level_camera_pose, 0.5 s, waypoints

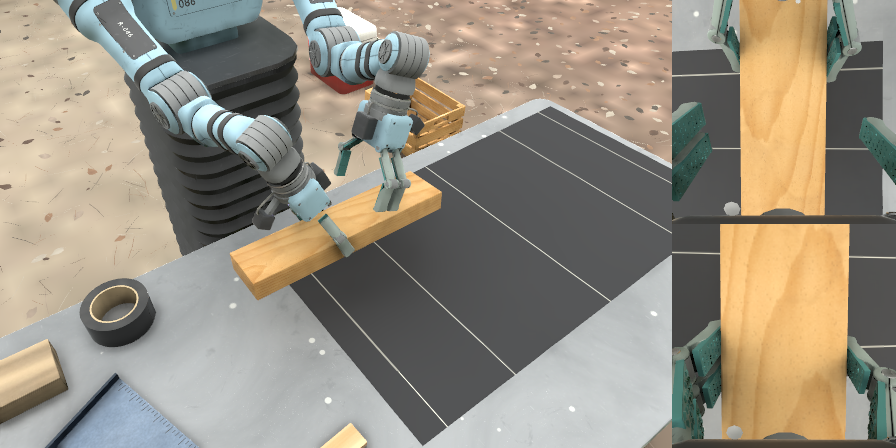R -22 631 638, 37 92 15, 55 -9 -83, 89. L 32 576 681, -28 92 -29, -56 9 82, 120. Camera 772, -1 69 72, 100 2 0
R494658409537592515555491417089 L508644420472592471444509582120

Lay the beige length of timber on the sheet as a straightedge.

R494657410538591515555491417079 L504658416472592471445509583120
